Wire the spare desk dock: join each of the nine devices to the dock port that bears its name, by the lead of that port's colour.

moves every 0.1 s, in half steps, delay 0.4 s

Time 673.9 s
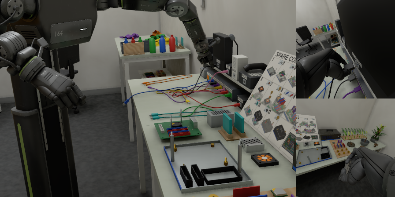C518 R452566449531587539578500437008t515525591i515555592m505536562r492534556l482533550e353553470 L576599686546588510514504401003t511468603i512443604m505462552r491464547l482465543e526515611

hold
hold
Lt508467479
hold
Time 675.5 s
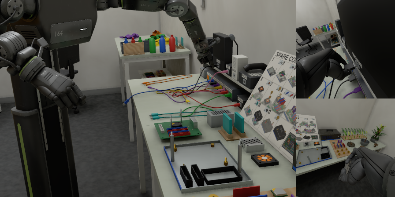C518 R452566449531587539578500437008t515525591i515555592m505536562r492534556l482533550e353553470 L576599687546588510514504401005t514471604i513445604m505462552r491464547l482465543e526515611

Lt502468484
Li508536478
hold
hold
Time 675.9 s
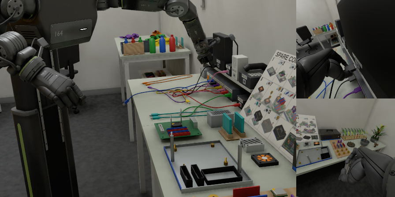C518 R452566449531587539578500437008t515525591i515555592m505536562r492534556l482533550e353553470 L576599687546588510514504401006t513475605i513449604m505462552r491464547l482465543e526515611

Li508535479
hold
hold
hold
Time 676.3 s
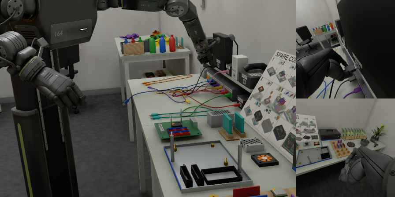C518 R452566449531587539578500437008t515525591i515555592m505536562r492534556l482533550e353553470 L576599687546588510514504401007t513475605i513449604m505462552r491464547l482465543e526515611

hold
hold
hold
hold
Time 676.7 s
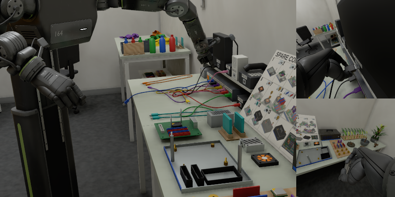C518 R452566449531587539578500437008t515525591i515555592m505536562r492534556l482533550e353553470 L576599687546588510514504401007t513475605i513449605m505462552r491464547l482465543e526515611

hold
hold
hold
Lt504466484i507534480
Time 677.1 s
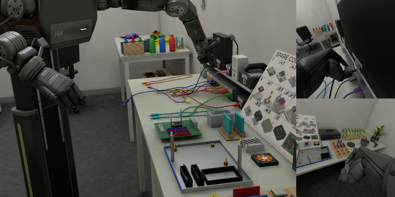C518 R452566449531587539578500437008t515525591i515555592m505536562r492534556l482533550e353553470 L576599687546588510514504401007t512476605i513450605m505462552r491464547l482465543e526515611

hold
hold
hold
hold
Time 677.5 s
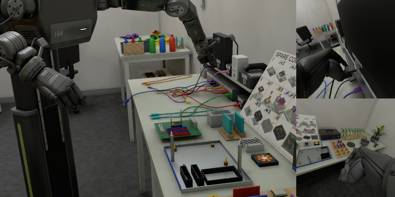C518 R452566449531587539578500437008t515525591i515555592m505536562r492534556l482533550e353553470 L576599687546588510514504401007t512475605i513450605m505462552r491464547l482465543e526515611

hold
hold
L497500504496492499500
L497500506490484498500t506466484
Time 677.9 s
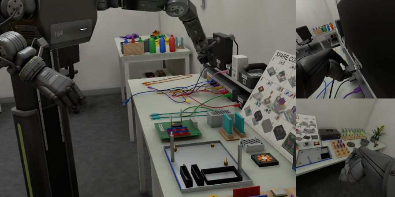C518 R452566449531587539578500437008t515525591i515555592m505536562r492534556l482533550e353553470 L576599687546588510514504401007t512475605i514450605m505462552r491464547l482465543e526515611

L497500507488480498500
L497500507488482498500
L497500506492488498500
hold
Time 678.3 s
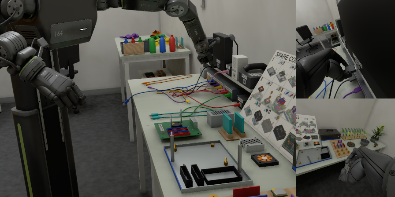C518 R452566449531587539578500437008t515525591i515555592m505536562r492534556l482533550e353553470 L576599687545589510518501402007t511475605i514450605m505462552r491464547l482465543e526515613

hold
hold
hold
L500498500
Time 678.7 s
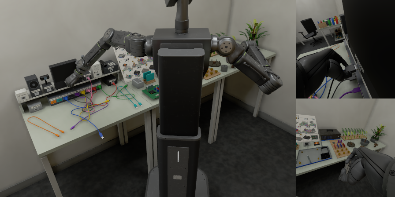C532 R624664618451587510521500598008t515525591i515555592m505536562r492534556l482533550e651652520 L356698619472589537574496568007t512475605i514450605m505462552r491464547l482465543e443613607

L499496502t506466483i507533480
L498496503
L496498502
L495498503
L495498506
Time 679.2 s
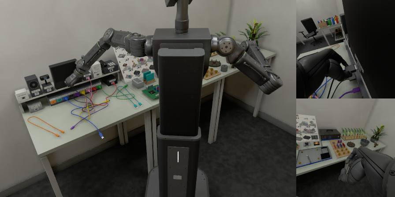C532 R624664618451587510521500598008t515525591i515555592m505536562r492534556l482533550e651652520 L356698619472589537574496568007t513476605i513450605m505462552r491464547l482465543e443613607

hold
hold
hold
hold
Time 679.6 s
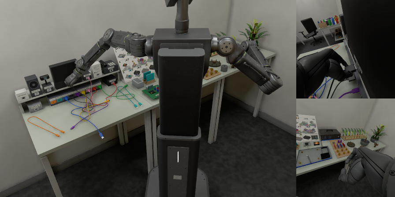C532 R625664617451587510521500598008t515525591i515555592m505536562r492534556l482533550e651652520 L355698620472589536574496568007t513476605i513450605m505462552r491464547l482465543e443613607

hold
hold
hold
hold
hold
